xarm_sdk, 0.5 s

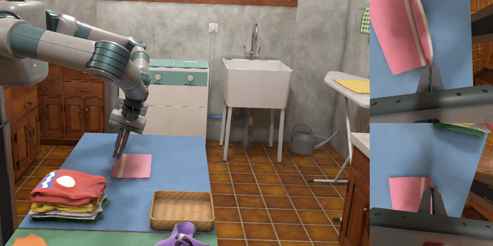R 435 -101 874, -29 5 -96, -96 2 29, 6. L 421 117 873, -29 -6 -96, -96 2 29, 4. Base. Camera 689 -1603 1476, 0 96 -30, 100 1 3
right.set_servo_cartesian([434.6, -101.1, 873.9, 163.1, 2.1, -92.1])
right.set_gripper_position(38)
left.set_servo_cartesian([420.9, 116.9, 873.4, 163.1, -3.4, -90.2])
left.set_gripper_position(27)
base.move(0.0, 0.0, 0.0)

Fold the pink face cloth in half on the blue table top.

right.set_servo_cartesian([488.9, -97.2, 846.3, 150.7, 1.6, -92.4])
right.set_gripper_position(48)
left.set_servo_cartesian([475.5, 118.6, 845.8, 150.8, -3.8, -89.5])
left.set_gripper_position(0)
